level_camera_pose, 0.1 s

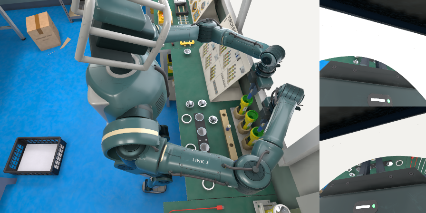R 370 767 361, 0 100 0, 6 0 -100, 16. L 363 765 526, -1 100 0, 5 0 -100, 16. Base. Camera 1007, -6 86 51, 100 7 0
R593692340500600500506500400016 L591691382499600500505500400016 B500500500

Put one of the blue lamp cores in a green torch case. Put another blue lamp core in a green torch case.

R593693340500600500506500400012 L591692382499600500505500400012
